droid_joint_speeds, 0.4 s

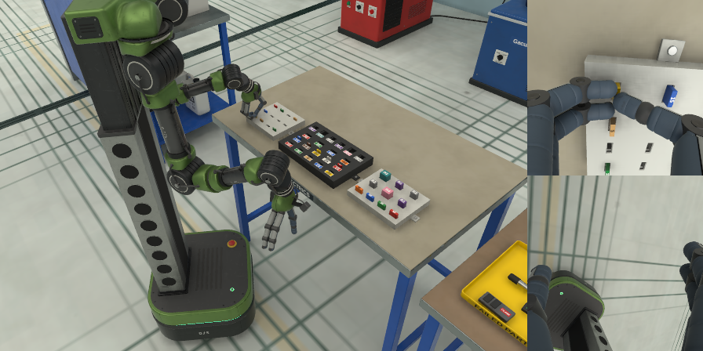R joints 31 -2 122 14 -110 98, 379 -446 77, -14 -44 -89, -57 -70 43, 126, tips 0 -75 146, 12 74 147, -12 74 147. L joints 3 -32 135 -23 -65 -147, 328 276 31, 6 4 -100, 83 55 7, 0, tips 0 7 129, 12 -7 130, -12 -7 130. Torso joints 685. Base. Camera 344 -1299 1080, 0 75 -66, 100 -6 -7

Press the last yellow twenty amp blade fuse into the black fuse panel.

[0.00, 0.00, 0.00, 0.00, 0.00, 0.00, 0.00, 0.000, 0.000, 0.000, 0.000, 0.000, 0.000, 0.000, 0.000, 0.000, -0.30, 0.19, 0.20, -0.13, -0.47, 0.11, 1.00, 0.000, 0.000, 0.000, 0.000, 0.003, -0.001, 0.000, 0.000, 0.000, 0.000, 0.000, 0.000, 0.000]
